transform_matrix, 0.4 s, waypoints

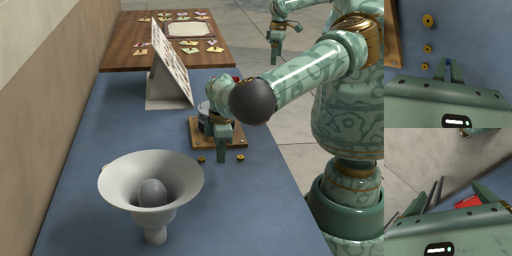R 353 -433 136, 0 0 -100, 0 100 0, 110. L 375 261 55, -1 0 -100, -43 90 0, 14. Base. Camera 86 1215 688, 32 -82 -47, -93 -36 -1
right matrix: -1.000 -0.005 -0.003 0.353 -0.005 1.000 0.003 -0.433 0.003 0.003 -1.000 0.136; gripper: 0.110
left matrix: -0.902 -0.431 -0.008 0.375 -0.431 0.902 -0.004 0.261 0.009 0.000 -1.000 0.055; gripper: 0.014
base: 0.000 0.000 0.000

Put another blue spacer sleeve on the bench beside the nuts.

right matrix: -1.000 -0.004 -0.003 0.353 -0.004 1.000 0.003 -0.434 0.003 0.003 -1.000 0.136
left matrix: -0.902 -0.432 -0.001 0.376 -0.432 0.902 -0.005 0.261 0.003 -0.004 -1.000 0.021; gripper: 0.000
